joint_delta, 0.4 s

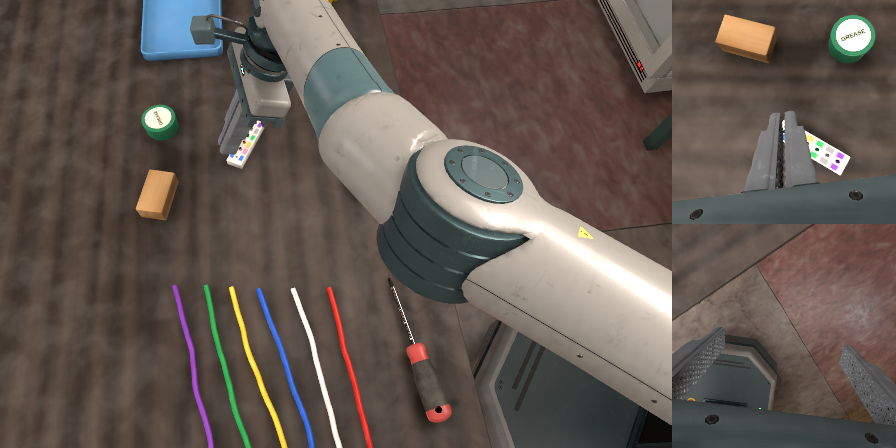R joints 113 39 -97 91 108 -98 52, 632 -242 271, 0 0 -100, 0 -100 0, 128. L joints 94 4 -113 45 -97 77 -87, 855 135 55, 28 32 -91, 74 -67 0, 4. Torso joints 570. Camera 505 429 705, 20 -37 -91, -85 -52 3

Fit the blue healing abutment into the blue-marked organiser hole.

R500500500500500500500500 L499498500498499499499496
